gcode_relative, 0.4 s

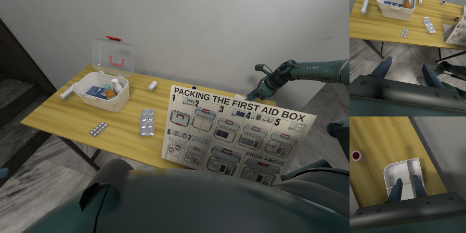R 491 -544 821, 33 25 -91, 61 -79 1, 30. L 377 350 988, 45 -46 -77, -71 -71 1, 80. Base. Head -19 51. Camera 101 -25 1347, 59 -21 -78, -33 -94 0

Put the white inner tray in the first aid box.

T1 G91 G1 X7.3 Y2.6 Z-29.2 A0.0 B0.0 C-0.8 S29.6
